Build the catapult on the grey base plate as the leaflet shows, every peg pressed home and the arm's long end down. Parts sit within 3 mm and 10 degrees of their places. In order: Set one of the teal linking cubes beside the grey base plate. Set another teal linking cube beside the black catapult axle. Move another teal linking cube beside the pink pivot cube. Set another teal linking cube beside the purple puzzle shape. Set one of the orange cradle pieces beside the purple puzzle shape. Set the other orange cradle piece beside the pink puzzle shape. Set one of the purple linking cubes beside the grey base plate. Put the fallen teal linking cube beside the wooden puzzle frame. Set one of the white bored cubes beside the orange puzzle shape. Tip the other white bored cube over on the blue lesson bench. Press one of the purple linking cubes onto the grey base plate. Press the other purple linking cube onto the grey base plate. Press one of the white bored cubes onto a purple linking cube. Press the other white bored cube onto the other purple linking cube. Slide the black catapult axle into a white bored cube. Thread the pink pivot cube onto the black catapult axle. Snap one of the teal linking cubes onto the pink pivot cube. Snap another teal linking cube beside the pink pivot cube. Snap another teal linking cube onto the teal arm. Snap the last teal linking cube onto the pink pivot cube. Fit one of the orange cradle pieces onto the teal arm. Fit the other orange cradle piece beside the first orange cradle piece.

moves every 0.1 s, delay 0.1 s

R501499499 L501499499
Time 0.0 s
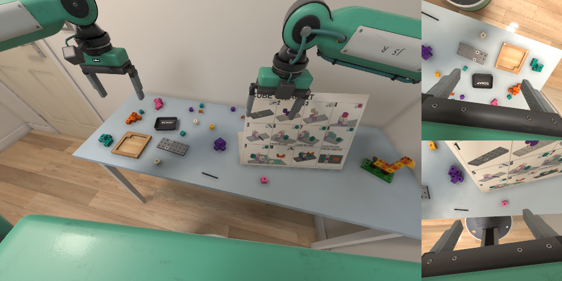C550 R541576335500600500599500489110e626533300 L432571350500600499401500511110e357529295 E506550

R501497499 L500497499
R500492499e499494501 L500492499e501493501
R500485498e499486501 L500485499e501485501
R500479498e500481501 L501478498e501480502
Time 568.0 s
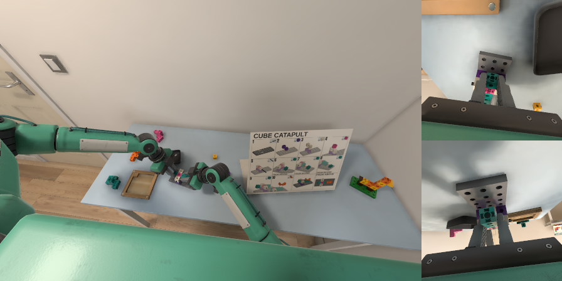C550 R465670332428565525467500405019e559656246 L457669335538591486532501595019e364571308 E506550

L505499497
L502499498
L499499499
L499499499
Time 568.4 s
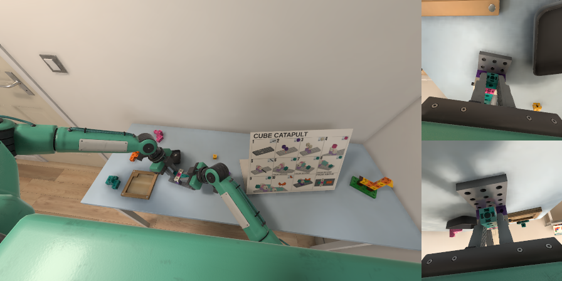C550 R465670332428565525467500405019e558656246 L456669335538591486532501595019e363571308 E506550

L500499499
hold
hold
R499499499500500501513 L502499499500500500513
hold
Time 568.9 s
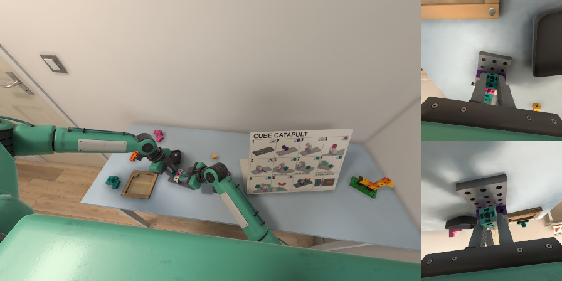C550 R464670332428565525467500405019e558656246 L456670335538591486532501595019e363571307 E506550

hold
L500499499500499499500
hold
hold
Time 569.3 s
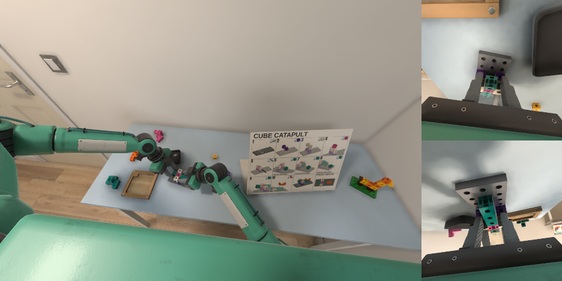C550 R464670332428565525467500405032e557656246 L456669335539591486531501595032e363571307 E506550

hold
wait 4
R502498499 L500497499
R506493498 L497488500
R510488496 L494476502500499501500e493488494
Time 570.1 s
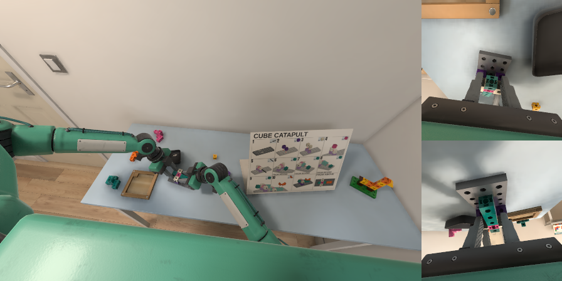C550 R464669332428565525467500405032e558656246 L456669335539591486531501595032e362571307 E506550

R512486495 L490465505497491503500e491481492
R511488495 L487459509493482504500e490479490
R506492497 L485461514491475506500
L483466516489470508500
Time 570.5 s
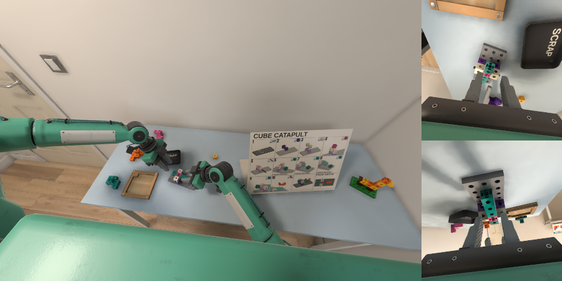C550 R468665331428565525467500405032e560657245 L450654339537592487513508599032e358564303 E506550

L482473517489468508500
L482479518490467507500
Re499501501 L482484517490467507500e499490498
L482486517491467508500e500489500
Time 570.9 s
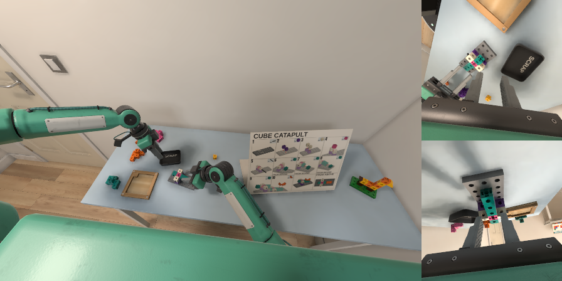C550 R468664331428565525467500405032e560656245 L442643347532594489464523590032e356558299 E506550

L482489518491467508500e501492501
Re503499504 L481492517492467507500e501494501
L481494517492467507500e501494501
R501499499e501497501 L482495517493467507500
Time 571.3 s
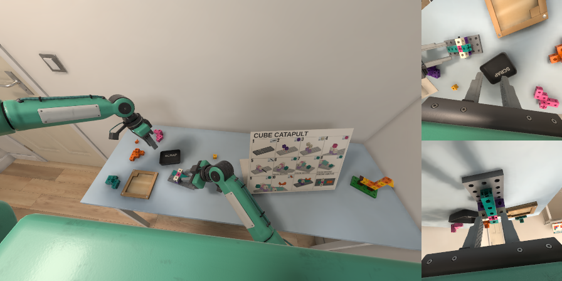C550 R468664331428565525467500406032e561657246 L433639355526596491423527557032e355554299 E506550

L482497518493466507500
L482498518494466506500
L481501517494466506500
L481501518495466506500
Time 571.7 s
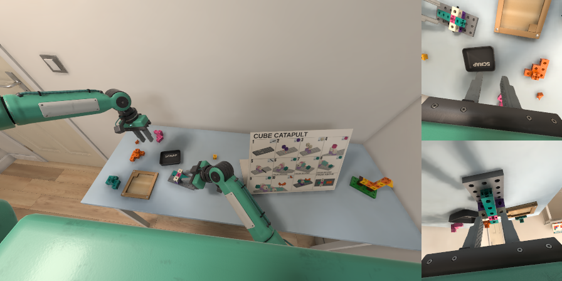C550 R468664331428565525467500405032e561656246 L425639363521598493403522509032e356552300 E506550

L482503518496466506500
L482504517496466506500
L481506517496466506500e508498510
L481508517497465506500
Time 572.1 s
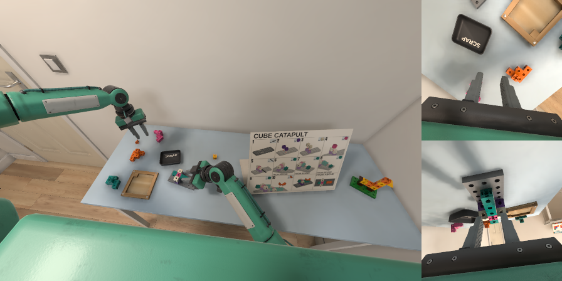C550 R468664331428565525467500405032e561656246 L416641372515599495410512458032e358552302 E506550

L482509517497465505500
L481511517498466505500
L481513518499466505500e510502512
L481515518499465505500
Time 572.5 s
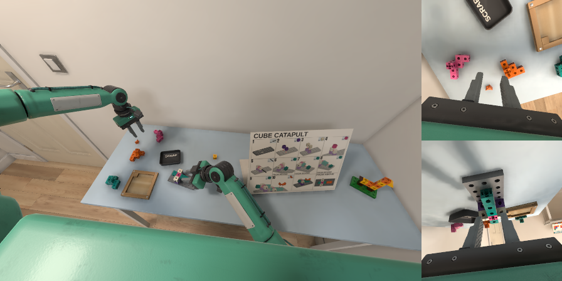C550 R468664331428565525467500405032e561656246 L408646380509600497443503418032e361552306 E506550

L482517518499465505500
L482522517500466505500
L483526517501467504500e511518512
L484529515501469504500e512523511
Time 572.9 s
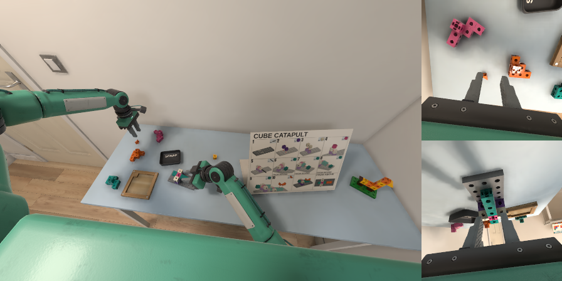C550 R468664331428565525467500405032e561656246 L399655388503600499492499400032e365555311 E506550

L487527511501476503500e512520511
L492521508501483502500e511514509
L496511503501491501500e507506505
Le503502502
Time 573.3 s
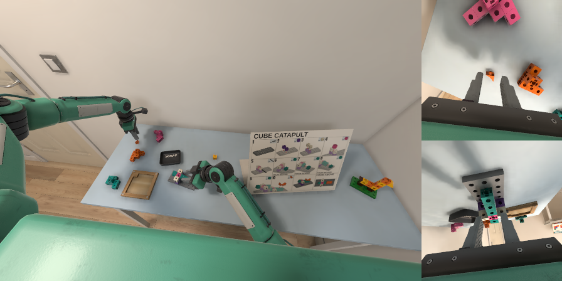C550 R468664331428565525467500405032e561656245 L394667393500600499525499403032e370562315 E506550

hold
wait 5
L501498499
hold
hold
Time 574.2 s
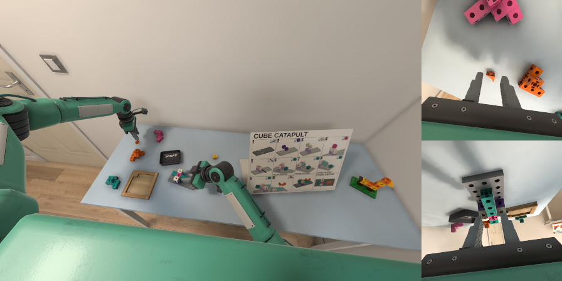C550 R468664331428565525467500405032e561656245 L394667393500600500526500403032e370563316 E506550

L501506499
L501514499
L500519499499501499500
L500519499
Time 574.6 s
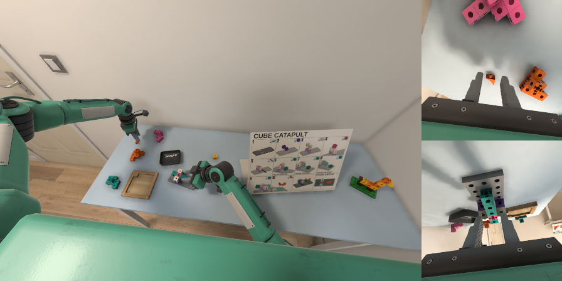C550 R468664331428565525467500405032e561656246 L394671393500600500525500403032e371565316 E506550

L500516499
L501511499
L501506499
hold
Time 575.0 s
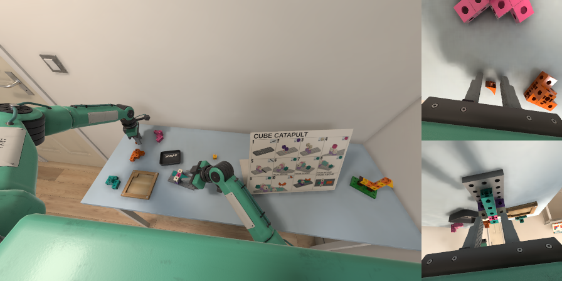C550 R468664331428565525467500405032e561656245 L394678393501600499525499403032e374570318 E506550

hold
hold
L501498498500500500468
hold
hold
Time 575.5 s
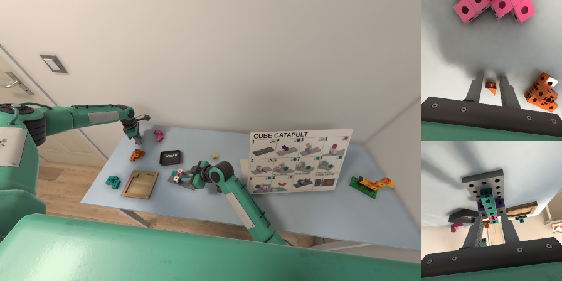C550 R468664331428565525467500405032e561656245 L394678393501600499525499403019e374570318 E506550

hold
R501492499501499500500 L500492499
R501479499502498499500 L501480499
R501464499503497499500 L506473494501508499500
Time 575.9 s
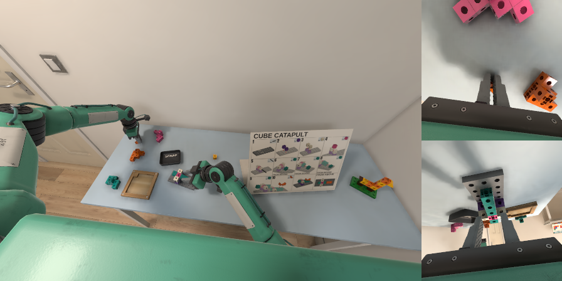C550 R468663330428565525468500405032e561656246 L394677393501600499525499403006e373570317 E506550

R501451498504496499500 L515473486500520496500e487484489
R501443497505494498500 L521475480500529493500e486486488
R501440497506492497500 L525479477501533492500
R502440498508491497500e497486543 L526483476502534492500
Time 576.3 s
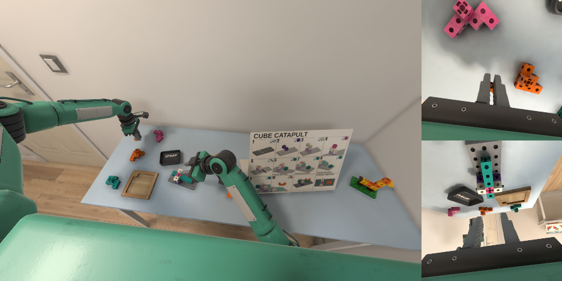C550 R469644330428565524474507404032e560654255 L399666388506600499499499400006e367563313 E506550

R502441498510489496500 L526485476503535492500
R503440497513486495500 L526487476504535491500
R503440496516482494500 L526488475505534491500e489500487
R503447496519478493500 L527489475507534491500e491499489
